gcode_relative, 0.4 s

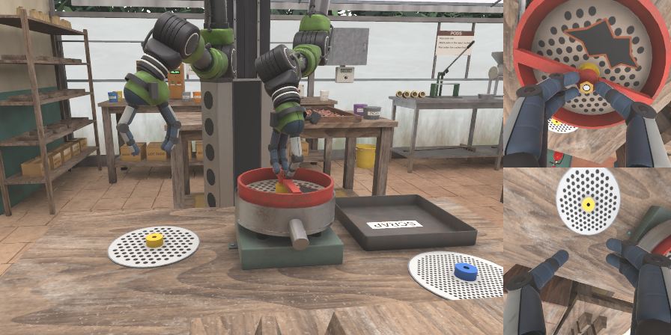R 274 -491 1032, 0 0 -100, 4 100 0, 50, tips 0 -34 146, 12 33 147, -12 33 147. L 405 -228 969, -7 2 -100, 97 -22 -7, 20, tips 0 19 145, 12 -18 146, -12 -18 146. Base. Camera 1016 -774 1189, -78 57 -26, 59 81 0

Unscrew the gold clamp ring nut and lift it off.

T1 G91 G1 X0.0 Y0.0 Z0.0 A0.0 B0.0 C0.0 S49.7
T2 G91 G1 X0.4 Y0.5 Z-0.5 A0.1 B0.5 C14.0 S6.1
T2 M100 (thumb) 0.0 -5.0 0.1
T2 M100 (index) 0.0 4.1 0.0
T2 M100 (middle) 0.0 3.4 0.0
